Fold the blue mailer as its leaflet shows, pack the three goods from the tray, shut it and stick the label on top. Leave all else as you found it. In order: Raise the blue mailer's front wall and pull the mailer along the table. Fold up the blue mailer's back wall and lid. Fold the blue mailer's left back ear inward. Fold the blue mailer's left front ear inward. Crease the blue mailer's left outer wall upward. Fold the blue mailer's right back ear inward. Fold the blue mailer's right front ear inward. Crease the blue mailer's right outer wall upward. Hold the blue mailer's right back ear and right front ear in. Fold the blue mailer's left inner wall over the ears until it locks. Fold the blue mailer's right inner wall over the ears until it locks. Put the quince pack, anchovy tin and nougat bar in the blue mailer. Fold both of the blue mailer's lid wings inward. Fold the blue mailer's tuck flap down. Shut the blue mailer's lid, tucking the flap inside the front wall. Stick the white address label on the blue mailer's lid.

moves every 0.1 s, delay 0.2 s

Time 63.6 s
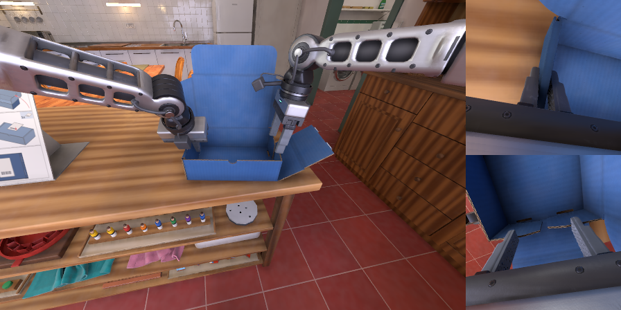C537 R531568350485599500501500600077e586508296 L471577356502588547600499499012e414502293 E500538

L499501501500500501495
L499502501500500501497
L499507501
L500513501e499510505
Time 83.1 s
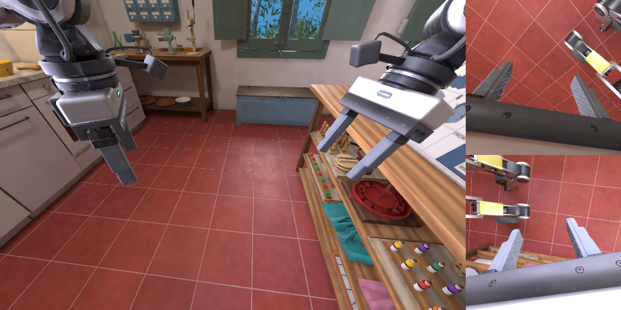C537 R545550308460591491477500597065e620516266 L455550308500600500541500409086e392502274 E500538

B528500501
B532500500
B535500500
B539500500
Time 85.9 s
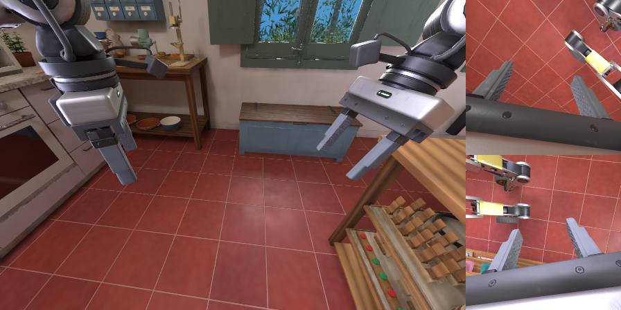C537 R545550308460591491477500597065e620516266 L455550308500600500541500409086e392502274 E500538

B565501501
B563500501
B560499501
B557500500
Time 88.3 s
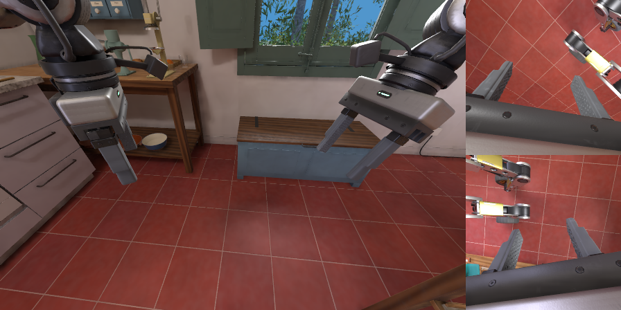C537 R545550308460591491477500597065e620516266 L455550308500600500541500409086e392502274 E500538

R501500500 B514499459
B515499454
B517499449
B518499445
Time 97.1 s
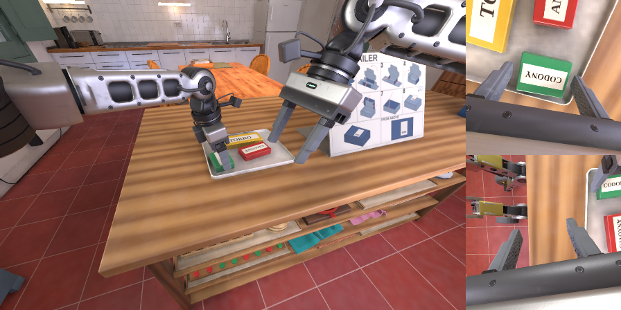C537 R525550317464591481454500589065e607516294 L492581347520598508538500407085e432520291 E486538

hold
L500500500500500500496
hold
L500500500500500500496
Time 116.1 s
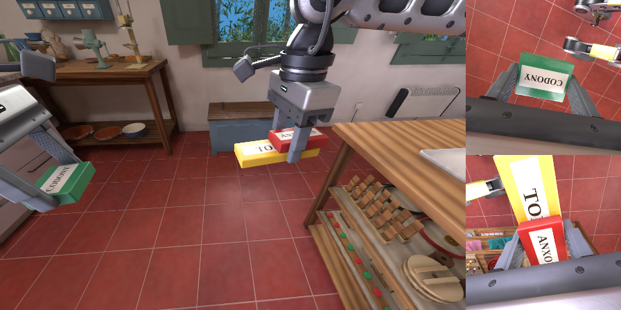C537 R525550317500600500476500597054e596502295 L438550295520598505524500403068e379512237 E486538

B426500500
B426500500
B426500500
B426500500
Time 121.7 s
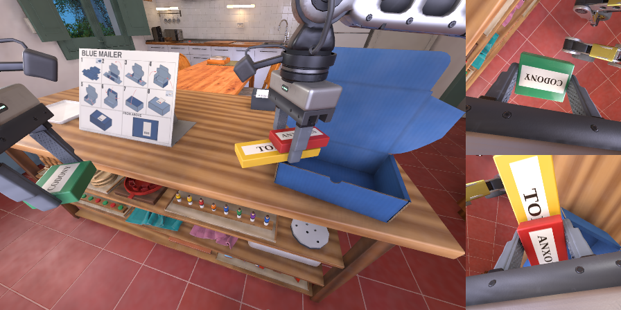C537 R525550317500600500476500597054e597502296 L438550295520598505524500403068e379511245 E486538

B500500426
B500500429
B500500433
B499500436
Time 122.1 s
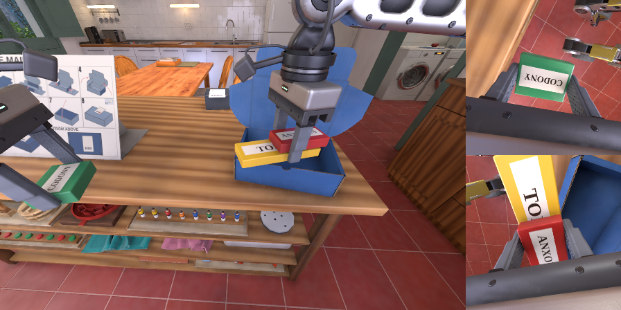C537 R525550317500600500476500597054e597502297 L438550295520598505524500403068e379511245 E486538

B499500440
B500500445
B500500450
B500500454
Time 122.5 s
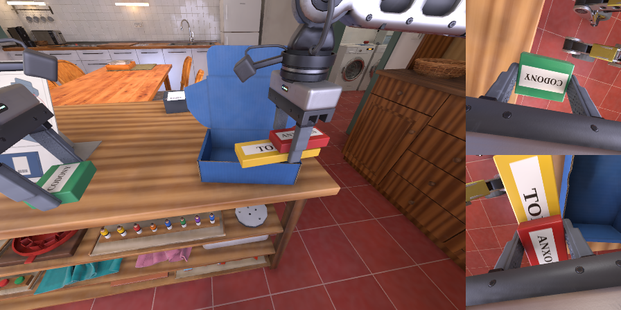C537 R525550317500600500476500597054e596502297 L438550295520598505524500403068e379511244 E486538

B500500459
L500500499 B500500464
R499500500 B499500470
B499500475
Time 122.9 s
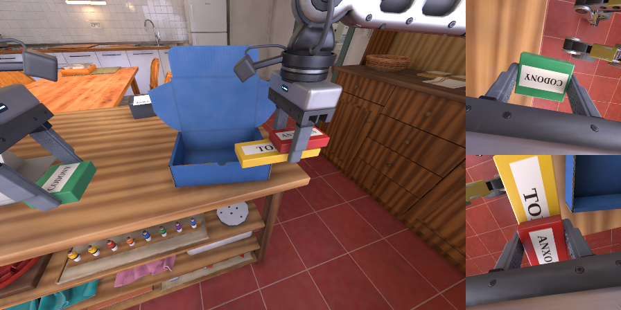C537 R525550317500600500476500597054e596502298 L438550295520598505524500403068e378512243 E486538

B500500481
L499499500 B500500487
R499499500 B500500492
hold
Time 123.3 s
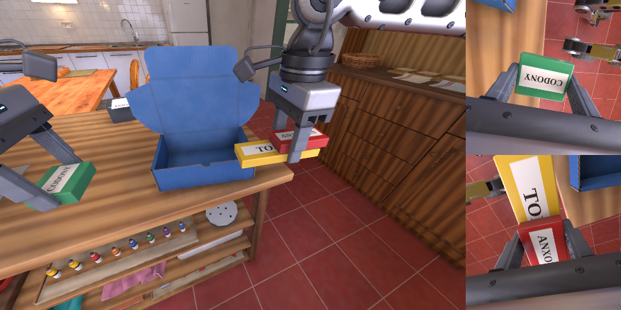C537 R525550317500600500476500597054e595502299 L438550295520598505524500403068e378512242 E486538

hold
hold
hold
E505498
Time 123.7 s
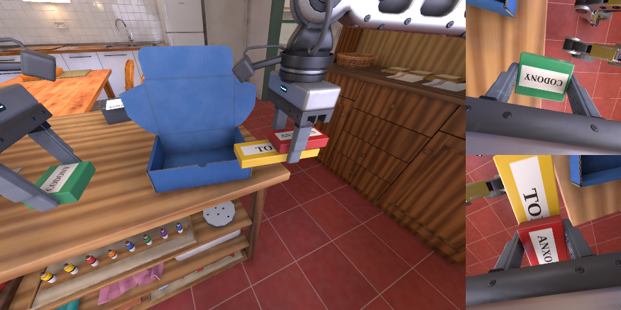C537 R525550317500600500476500597054e595502299 L438550295520598505524500403068e378512241 E486538

E523488
E545475
E557467
E548472
hold
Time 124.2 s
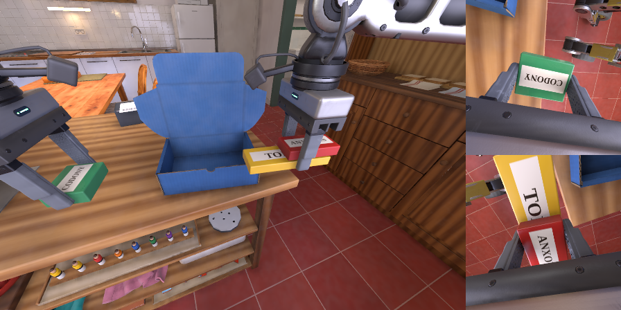C534 R534551313500600500487500599054e602503288 L445551301520598503513500401068e380513254 E492534

hold
hold
hold
hold
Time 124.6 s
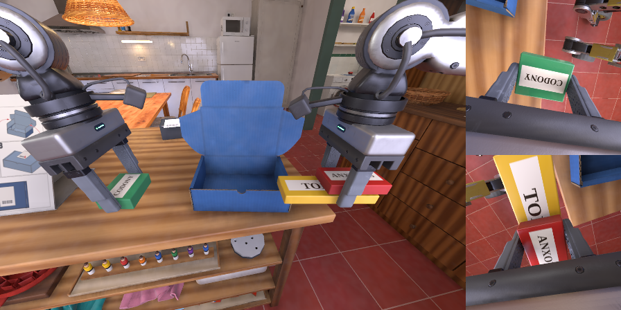C529 R545553308500600500500500600054e608505274 L455552307521598500500500400068e384514269 E500530

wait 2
B495500498
B483500495
B471500491
B467500490
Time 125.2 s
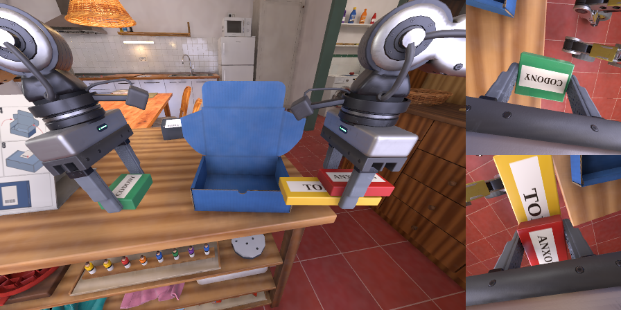C530 R545553307500600500500500600054e608505273 L455553307521598500500500400068e384514269 E500530

B476500493
hold
hold
hold
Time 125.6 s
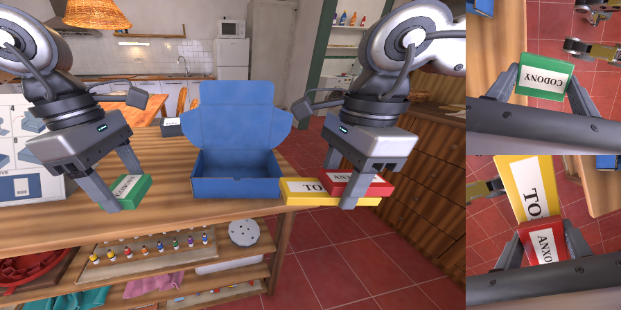C529 R545553308500600500500500600054e608505274 L455552308521598501500501400068e384514270 E500530

hold
hold
hold
R488498514
R477498528
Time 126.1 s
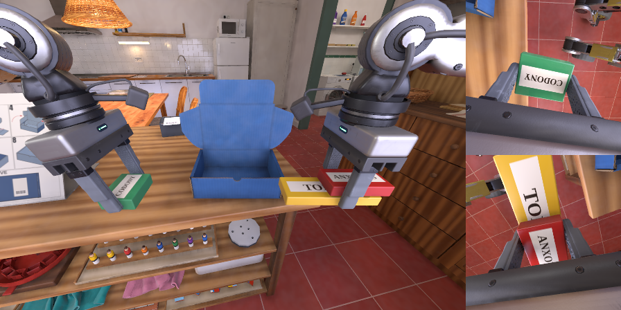C529 R545553307500600500500500600054e608505274 L455552307521598500500500400068e384514270 E500530

R472498535
R473498534
R474499534
R474500535
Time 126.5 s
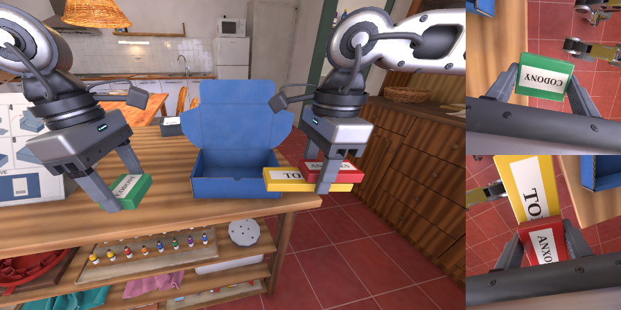C529 R536552319500600499500501600054e596503284 L455552307521598500500500400068e384514270 E500530

R474501535e465499519
R474502535e464500517
R475504535
R475506535
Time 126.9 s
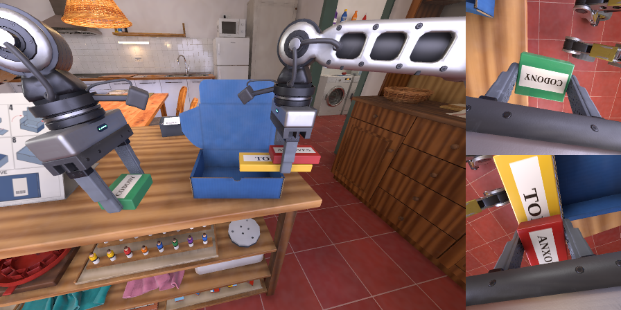C529 R525553334500600499500501600054e581503293 L455552307521598500500500400068e384514270 E500530

R477510535
R479514534
R482521531
R486528527
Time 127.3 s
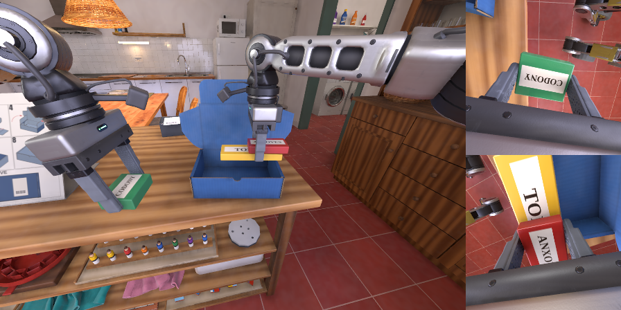C529 R514556349500600499500501600054e563508300 L455552307521598500500500400068e384514270 E500530

R491535520
R495539513
R498539507
R500535503
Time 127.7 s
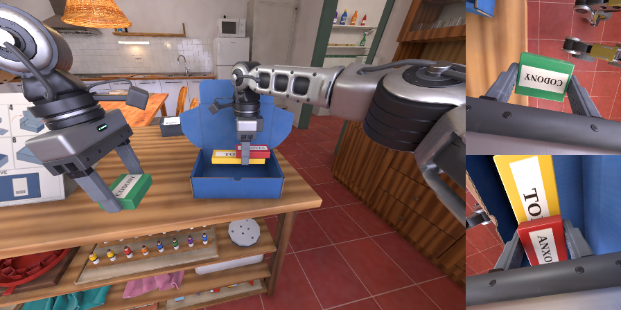C529 R508570359500600500500500600054e554518304 L455552307521598500500500400068e384514270 E500530

R500528500
R500520500
R500511500
R501503500500500500518
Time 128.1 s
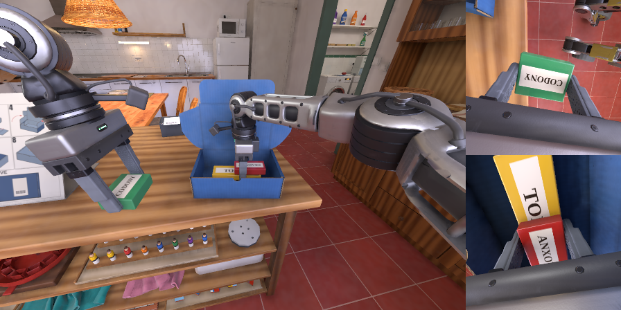C529 R508584361500600500500500600054e554525306 L455552307521598500500500400068e384514270 E500530

hold
hold
hold
R500499500
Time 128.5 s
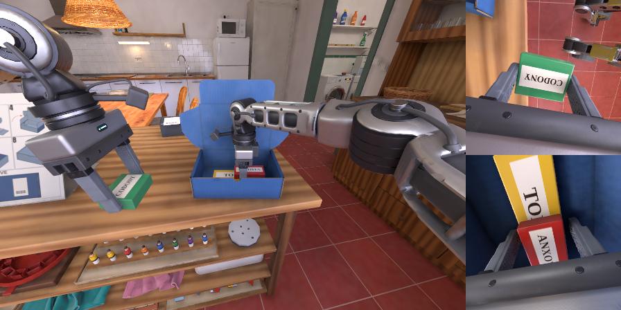C529 R508586361500600500500500600072e554525306 L455552308521598500500500400068e384514270 E500530

R500491500
R500479499
R501465498
R504455495 L502499502
R512454489e515472492 L511499514
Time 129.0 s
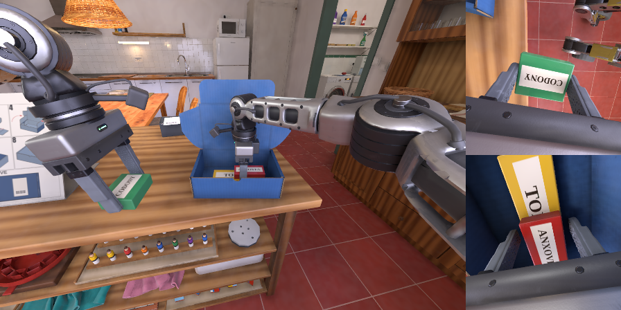C529 R508580360500600500500500600072e554521305 L455552307521598500500500400068e384514270 E500530

R520459484500500501500e527472490 L520498527
R526471484501503504500 L525499533
R528481486502506508500 L525499533
R529488491502508511500 L524499533
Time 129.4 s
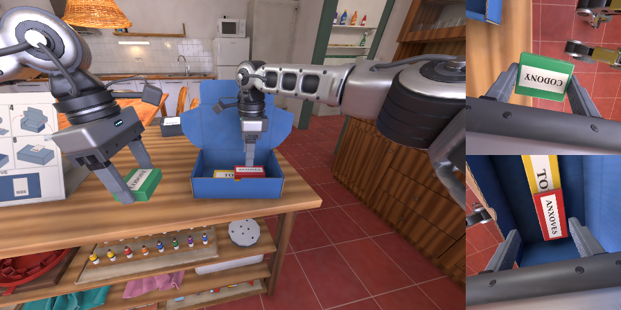C529 R514561356499600501501499600072e566510301 L461552315520598500500500400068e392511278 E500530

R530492495503509513500 L524499534
R532494499504510514500 L524501534
R533494503504511514500 L524502533
R534494507503511514500 L523503533e533498519
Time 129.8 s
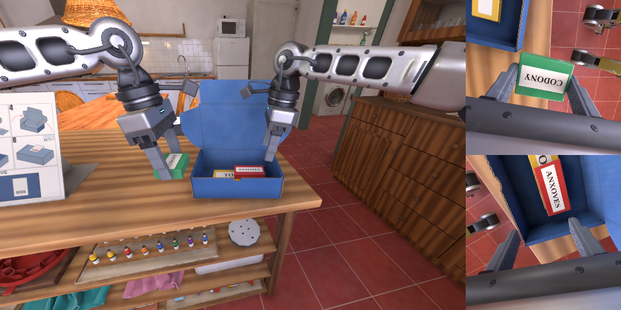C529 R527556352482598507514496599072e588510294 L472552330521598500500500400068e405510289 E500530

R534494511503510514496 L522505534
R533493516504510514500 L521507534
R531492520504510513496 L520511534
R528492524504510513500 L518517532
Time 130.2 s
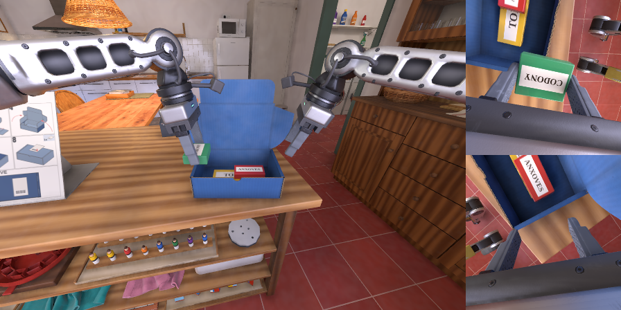C529 R542553356464592517531495595068e602516286 L482554345521598500500500400068e420511297 E500530

R524492527504510514496e508508496 L516523529500500500500
R517493530504510514500 L511530522
R510493532504510513496 L506535515
R501495532502507508500 L502536508
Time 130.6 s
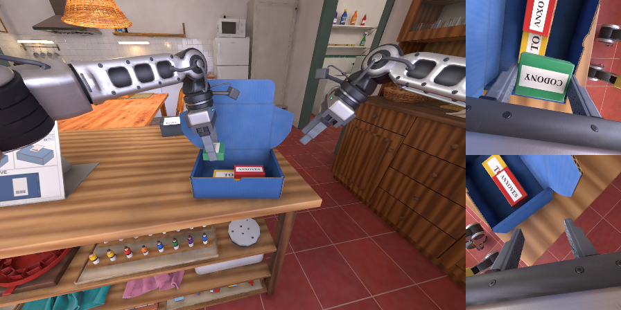C529 R554550366449581529546497589060e606520285 L489562358520598499500499400068e433517303 E500530

R495496530501503504496 L500533503
R494498519 L499527501
R497500506500500500496 L499520500
L500510499
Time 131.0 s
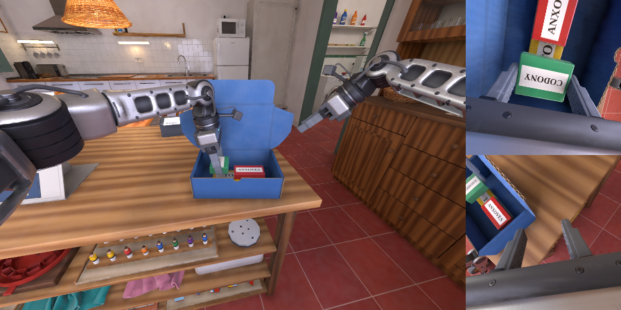C529 R554548379443574535553501585052e599522291 L490577361520598500500500400068e433524305 E500530

R500499499501501500496 L500503500500500500518
hold
R501500500500500500497
hold
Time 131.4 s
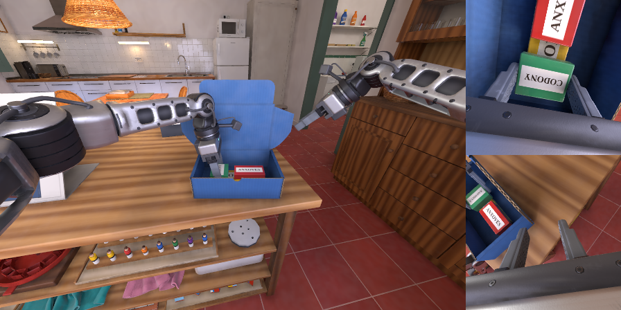C529 R553548380443574536553500585044e599522291 L490581361521598500500500400086e433526305 E500530

L500498500
L500490500
L500479499
L497464496
